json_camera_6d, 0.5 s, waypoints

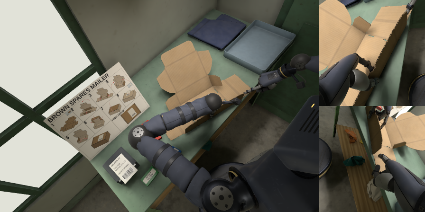R 548 -73 999, 21 49 85, -98 7 20, 0, tips 26 84 87, 26 144 97, 5 40 64, -10 38 59, -21 38 54. L 255 43 959, 14 69 71, -3 72 -69, 35, tips 19 -35 125, 23 -53 124, 1 -117 127, -9 -33 108, -20 -39 94. Camera 1712, -14 -50 -86
{"right": {"position": [0.548, -0.073, 0.999], "rotation": [-0.038, 0.871, -0.490, -0.977, 0.070, 0.201], "gripper": 0.000, "thumb": [0.026, 0.084, 0.087], "index": [0.026, 0.144, 0.097], "middle": [0.005, 0.040, 0.064], "ring": [-0.010, 0.038, 0.059], "little": [-0.021, 0.038, 0.054]}, "left": {"position": [0.255, 0.043, 0.959], "rotation": [0.989, -0.082, -0.122, -0.025, 0.722, -0.691], "gripper": 0.035, "thumb": [0.019, -0.035, 0.125], "index": [0.023, -0.053, 0.124], "middle": [0.001, -0.117, 0.127], "ring": [-0.009, -0.033, 0.108], "little": [-0.020, -0.039, 0.094]}}

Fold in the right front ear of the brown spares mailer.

{"right": {"position": [0.518, -0.055, 1.000], "rotation": [-0.020, 0.867, -0.498, -0.977, 0.089, 0.194], "gripper": 0.000, "thumb": [0.027, 0.083, 0.088], "index": [0.026, 0.144, 0.096], "middle": [0.006, 0.041, 0.064], "ring": [-0.010, 0.038, 0.059], "little": [-0.020, 0.037, 0.055]}, "left": {"position": [0.256, 0.047, 0.963], "rotation": [0.989, -0.081, -0.121, -0.030, 0.701, -0.712], "gripper": 0.020, "thumb": [0.020, -0.051, 0.120], "index": [0.022, -0.046, 0.121], "middle": [0.000, -0.115, 0.128], "ring": [-0.010, -0.033, 0.108], "little": [-0.020, -0.039, 0.094]}}
